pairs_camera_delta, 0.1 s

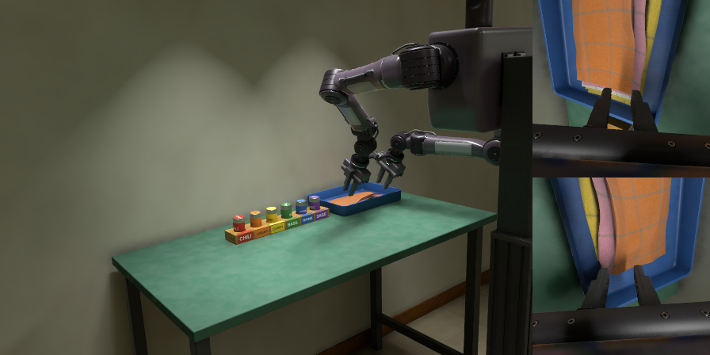R 477 23 1998, -21 78 59, -51 -60 61, 31. L 320 50 1893, -20 79 58, 52 59 -62, 25. Base. Camera 1412, -6 -97 -23

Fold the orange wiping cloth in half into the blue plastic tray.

R: position x=+5 y=-20 z=-15 rotation rx=-2.2 ry=+0.5 rz=-1.3 grip=+10 | L: position x=+4 y=-22 z=-20 rotation rx=-2.4 ry=+0.5 rz=-1.4 grip=+21 | base forward=+0 left=+0 turn_left=+0.0
